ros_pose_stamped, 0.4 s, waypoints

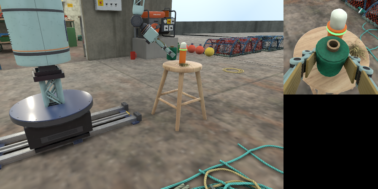R 826 -192 527, 61 -45 -66, -59 -81 0, 70. Camera -73 -1212 740, 49 79 -37, 85 -53 -1
pose: {position: {x: 0.8260, y: -0.1917, z: 0.5273}, orientation: {x: 0.865, y: -0.283, z: 0.393, w: 0.129}}
gripper: {position: 0.0697}

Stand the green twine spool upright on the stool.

pose: {position: {x: 0.8294, y: -0.1881, z: 0.4993}, orientation: {x: 0.865, y: -0.283, z: 0.394, w: 0.130}}
gripper: {position: 0.0601}
